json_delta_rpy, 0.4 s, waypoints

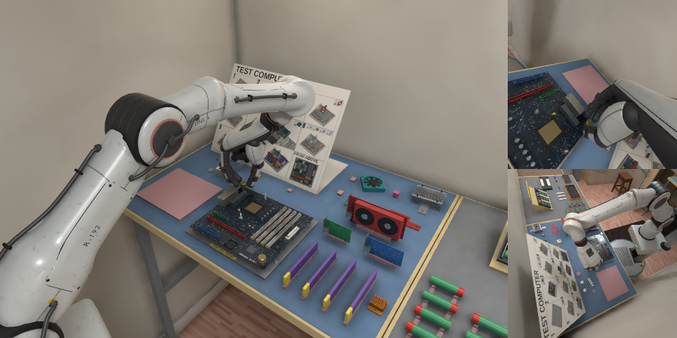R 649 256 54, 1 0 -100, -55 84 0, 18, tips 21 47 177, 34 85 178, 9 86 178, -14 57 94, -30 56 84. Base. Camera 165 -453 667, 49 67 -56, 79 -61 -4

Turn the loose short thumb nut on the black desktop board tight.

{"arm": {"position": {"x": 0.4, "y": -0.8, "z": 0.5}, "rotation": {"roll": -0.1, "pitch": 0.1, "yaw": -5.7}, "grip": 0.00, "thumb": {"thumb_x": 0.1, "thumb_y": 7.0, "thumb_z": 0.1}, "index": {"index_x": -0.9, "index_y": -8.1, "index_z": 1.0}, "middle": {"middle_x": 0.0, "middle_y": -8.7, "middle_z": 0.1}, "ring": {"ring_x": 0.0, "ring_y": 0.0, "ring_z": 0.2}, "little": {"little_x": 0.4, "little_y": -0.5, "little_z": -0.6}}}
